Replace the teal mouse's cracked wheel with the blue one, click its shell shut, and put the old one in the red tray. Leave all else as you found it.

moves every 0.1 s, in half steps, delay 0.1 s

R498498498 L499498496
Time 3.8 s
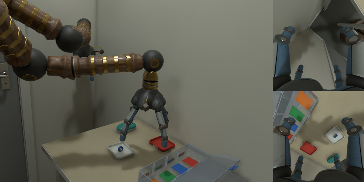C518 R516608455500600500441500581195t500390679i609500679m500609679r391500679e413544434 L425588587500600500559500419195t500610679i610500679m500390679r390500679e432526483

Ri503500499r497500499
Ri513500494r487500494
Ri523500489r477500489 L500496498
Ri526500486r474500486
Ri522500486r478500486
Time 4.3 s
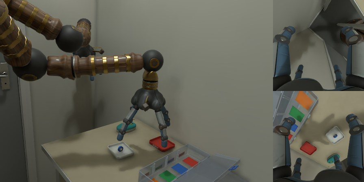C518 R516608455500600500441500581195t500390679i626500672m500609679r374500672e413544434 L425588587500600499559499419195t500610679i610500679m500390679r390500679e432526483

Ri515500489r485500489
hold
Ri504500496r496500496
Rt500501500
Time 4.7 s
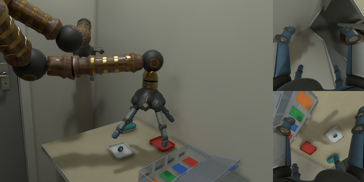C518 R516608455500600500441500581195t500390679i644500659m500609679r356500659e413544434 L425588587500600499559499419195t500610679i610500679m500390679r390500679e432526483

R503488492509496497500t500506500m500494500
R506468487520490491500t500511500m500489500 Li499500500m500501500r501500500
R507454481527486486500t500511500m500489500 L506498487500508500500t500494500i494500500m500506500r506500500
R508450479529484487500t500509500m500489500e487508492 L521498473500522500500t500488500i488500500m500512500r512500500
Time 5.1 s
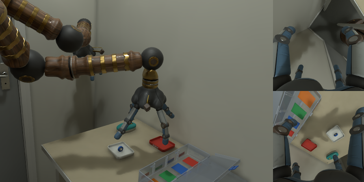C518 R517604454504599509437495577182t500399679i641500662m500601679r359500662e412545433 L425589587500600499558499419195t500609679i609500679m500391679r391500679e432526483

R510450479531484487500t500506500m500489500e495506495 L533498463502532500500t500489500i489500500m500512500r512500500
R512450480533484487500t500505500m500489500e501506494 L540500458502534500500t500491500i489500500m500511500r511500500
R512450480531482487500t500505500m500489500e507506495 L538502458500536500500t500494500i489500500m500511500r511500500
R510450479531484485500t500507500m500489500e511504496 L538500460500536500500t500495500i489500500m500511500r511500500
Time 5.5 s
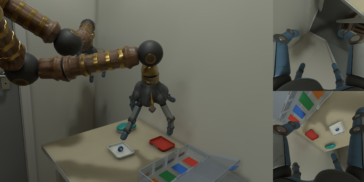C518 R520593451512594533427485566160t500408679i641500662m500588679r359500662e409547431 L433589579500600500537500407170t500596679i595500679m500406679r406500679e432529476

R509450481531484485500t500508500m500490500e517504497 L538500460498536500500t500494500i489500500m500511500r511500500
R509450481531484487500t500508500m500496500e525502498 L538500458498536500500t500493500i489500500m500511500r511500500
R510452479533484487500t500508500m500496500 L538500460500536500500t500492500i489500500m500511500r511500500
R512452480533484487500t500508500e536520480 L538500458500536500500t500492500i489500500m500511500r511500500
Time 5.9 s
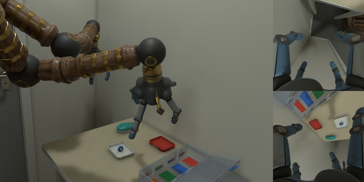C518 R522581449515582556417480552141t500417679i641500662m500578679r359500662e411548430 L441589571500600500510500401149t500588679i581500679m500419679r419500679e432532468

R512452480533482487500t500501500i504500496m500491500r496500496e540540458 L536500458500536500500t500491500i488500500m500512500r512500500
R512452480533482486500t500515499i501500499m500470496r499500499e540546446 L538498458500536500500t500491500i488500500m500512500r512500500
R512452480533484486500t500501500i505500495m500501500r495500495e540544444 L538498460500534500500t500491500i488500500m500512500r512500500
R511450482533484487500t500500499i505500496r495500496e540540444 L536500460498534500500t500491500i489500500m500511500r511500500
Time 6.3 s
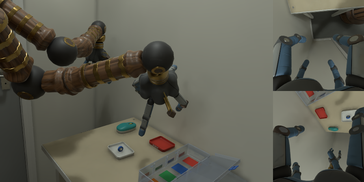C518 R525570445515564575409479536112t500428679i640500663m500560678r360500663e418555422 L450589562500600500482500402124t500576679i567500679m500433679r433500679e431536461

R511450484533482487500t500495500i508500493r492500493e542534445 L536502460498536500500t500490500i495500500m500505500r505500500
R509452483533482487500i505500496r495500496e542530446 L538500460500536498500t500488500i495500500m500504500r504500500
R511452482536484490500i503500497r497500497e541526450 L538500460500536498500t500488500
R513450482538486494500e540520456 L535500462500536500500t500490498i482500496m500518496r518500496
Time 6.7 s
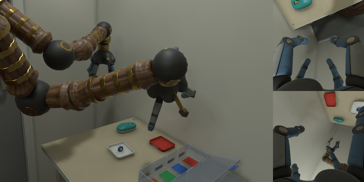C518 R527559443510546588404482520131t500425679i645500658m500575679r355500658e427563410 L457590554500600500459500409105t500565679i560500679m500441679r441500679e430538455

R513448482539488499500e540516460 L537502462500536500500t500498500i499500500m500501500r501500500
R511448484539488499500e537514462 L538502460498536500500t500499500
R511448484539488499500e535510464 L536500460498536500500
R513446484539488499500e535508465 L535500462500534500500
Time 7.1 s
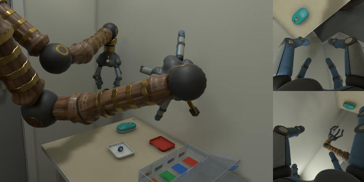C518 R530545439500517599402482503131t500424679i646500658m500576679r354500658e435567401 L467590545500600500432500426094t500558679i555500679m500445679r445500679e429541450

R513448484537488498500e534506467 L535502462500536500500m500499500r499500500
R513448486537488498500e533504471 L535502462498536500500
R513448486539488499500e531502475 L535500462498536498500
R512448488539488499500e532500477 L535500462500536498500
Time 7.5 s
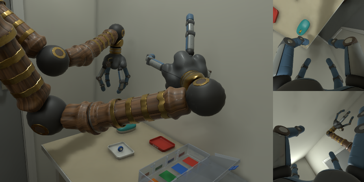C518 R533533435490490599402485489132t500424679i646500658m500576679r354500658e442569393 L476591536499600500415499448095t500557679i557500679m500443679r443500679e428542446

R512446488537488498500e532496481 L535500462500536500500
R512446488536488500500e533494484 L535502462500534500500
R512446490536486500500e533494487 L535500462500536500500
R512446490537486498500e532492489 L535500462498536500500
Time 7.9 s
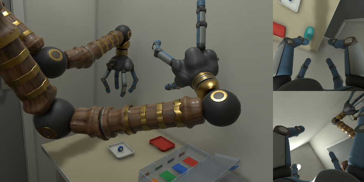C518 R536520432481464591403492476132t500424679i646500658m500576679r354500658e449568389 L484591528499600501404500473095t500557679i557500679m500443679r443500679e427543443

R512450490535490498500e531488499 L535500462498536498500
R509458494529490499500 L535502462500536498500
R503470496518494501500 L531500465500532500500
R498486500508498501500 L526498470498528500500
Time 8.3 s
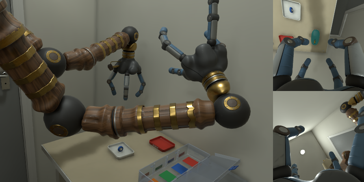C518 R538509429473444578406500467132t500424679i646500658m500576679r354500658e455566389 L493592519499600501400499501095t500557679i557500679m500443679r443500679e426543441

L516498480498518498500
L505498493500508498500
hold
hold
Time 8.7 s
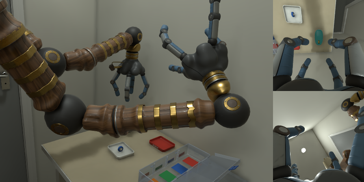C518 R538509429473442577406500467132t500424679i646500658m500576679r354500658e455565390 L496592516500600500401500513095t500557679i557500679m500443679r443500679e426543440

hold
hold
R496496501 L496498499
R492494501 L494498499
L494498501
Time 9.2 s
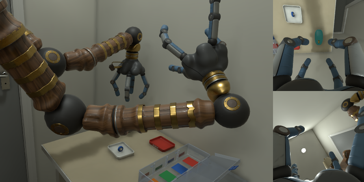C518 R539509429473442577406500467132t500424679i646500658m500576679r354500658e455565390 L496592516500600500401500512095t500557679i557500679m500443679r443500679e426543440

hold
hold
hold
R496502501 L498502500
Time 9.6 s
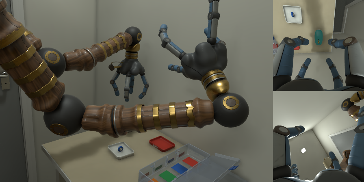C518 R538508429473442577406500467132t500424679i646500658m500576679r354500658e455566390 L496592516500600500401500512095t500557679i557500679m500443679r443500679e426544440

R496512501e506510503 L496512499e508506501
R496526501e508526503 L496526499e508522501
R498540500e508536501 L498540500e505536505
R498550500e504540499 L498550502e501540506
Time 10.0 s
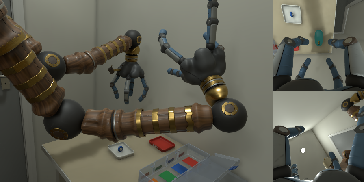C518 R538513429473443577406500467132t500424679i646500658m500576679r354500658e455569390 L496596515500600500401500512095t500557679i557500679m500443679r443500679e426546440

R496548501e504540499 L496550501e501540506
R496538501e506538503 L496540501e503538507
R494536501e506536503 L496538499e503538507
R496536501e506536501 L496538499e503536505
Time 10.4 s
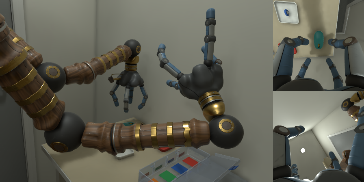C518 R538523429473442577406500467132t500424679i646500658m500576679r354500658e455578389 L496607516500600500401500512095t500557679i557500679m500443679r443500679e426556440

R496534499e508536501 L498534500e505534505
R496536499e508536503 L498534500e505534505
R496536501e506536503 L496538501e505536505
R496532501e508536503 L496534501e505534505
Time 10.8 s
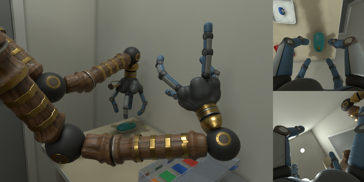C518 R538532429473443577406500467132t500424679i646500658m500576679r354500658e455587389 L496615516500600500401500512095t500557679i557500679m500443679r443500679e426565440

R496522501e509530506 L498522500e507528505
Re508514503
hold
hold
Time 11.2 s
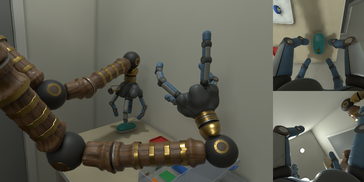C518 R538536429473442577406500466132t500424679i646500658m500576679r354500658e455594390 L496620516500600500401500512095t500557679i557500679m500443679r443500679e427571440

R496500499
hold
hold
hold
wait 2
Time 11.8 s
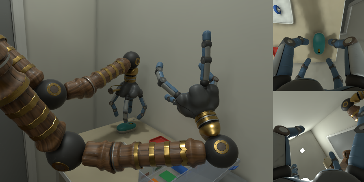C518 R538536429473442577406500467132t500424679i646500658m500576679r354500658e455593390 L496620516500600500401500512095t500557679i557500679m500443679r443500679e426571440

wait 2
L495520503
L493542503
L493550503
L496548501
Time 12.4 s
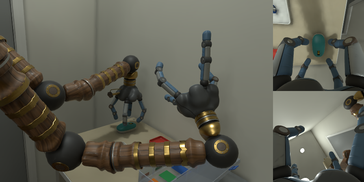C518 R538536429473442577406500467132t500424679i646500658m500576679r354500658e455593390 L496626516500600500401500512095t500557679i557500679m500443679r443500679e425572441

L496546501
L498542500
L498532500
L496520499
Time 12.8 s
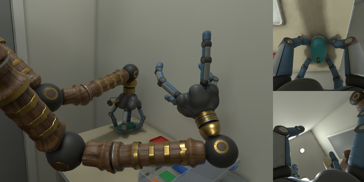C518 R538536429473443577406500467132t500424679i646500658m500576679r354500658e455593390 L496636516500600500401500513095t500557679i557500679m500443679r443500679e423575442

hold
L498500500
hold
Li501500500
Lt500497500i497500500m500503500r503500500
Lt500492500i491500500m500509500r509500500
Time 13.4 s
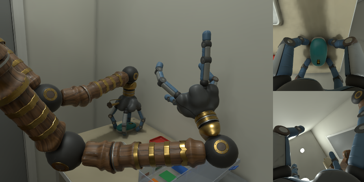C518 R538536429473442577406500467132t500424679i646500658m500576679r354500658e455593390 L495637516500600500401500512095t500557679i557500679m500443679r443500679e422576442

Lt500488500i488500500m500512500r512500500
Lt500499500i498500500m500502500r502500500
Lt500491497i487500496m500513496r513500496
Lt500479492i470500488m500530488r529500488
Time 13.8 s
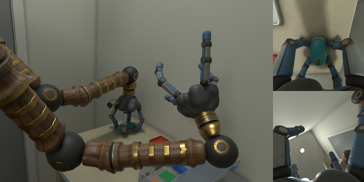C518 R538536429473442577406500467132t500424679i646500658m500576679r354500658e455593390 L495637516500600500401500512078t500549679i549500679m500451679r451500679e422576442

Lt500467485i455500477m500545477r545500477
Lt500468485i455500476m499544476r544499476
Li456502477m499543477r543498477
Lt500470486i457504478r542497478
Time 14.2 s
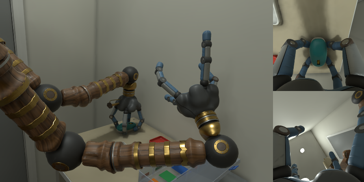C518 R538536429473442577406500467132t500424679i646500658m500576679r354500658e455593390 L495638516500600500401500512071t500546677i546499677m501455677r455502677e422576442

Li457507477m498542478r540495479
Lm497542478r540494479
hold
L498494500i456508477
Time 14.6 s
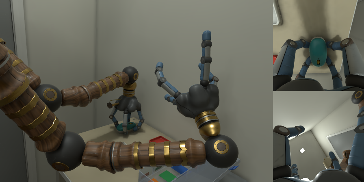C518 R538536429473442577406500467132t500424679i646500658m500576679r354500658e455593390 L495638516500600500401500512070t500545677i546496677m502456677r457503677e422576442

L498472500e514486498
L498448500i456509477r540493479
L498432498
L499424496i456510477r540492479
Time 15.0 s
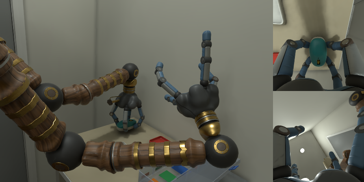C518 R538536429473442577406500467132t500424679i646500658m500576679r354500658e455593390 L496632516500600500401500512070t500545677i546497677m502456677r457503677e423574441

L506416487500502500500
L512412476500506502500e530464491
L520408465500510502500i456511477m495542478r540491479e541448477
L526404458500512500500e550428458
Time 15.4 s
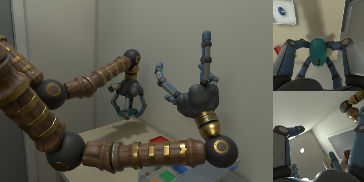C518 R538536429473442577406500467132t500424679i646500658m500576679r354500658e455593390 L497614513500600500401500515070t500545677i546497677m502456677r457502677e427570439

L528404454500512500500e554412447
L528402454500510500500i456512476m494542478r540491479e552400444
L526402454500510500500e548392446
L526404454500512502500e542384446
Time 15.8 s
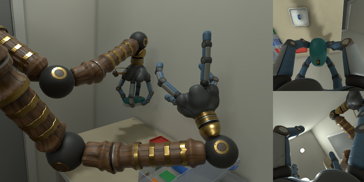C518 R538536429473442577406500467132t500424679i646500658m500576679r354500658e455594390 L503596505501600500402501522070t500545677i546497677m502456677r457502677e438552427

L526404454502512502500i456513476r540490479e535384451
R495498505 L528402454502512500500e528380454
R488496522 L526402454500512500500e521374459
R480496545 L526402454500512500500i456514476m493541478r540489479e514372466
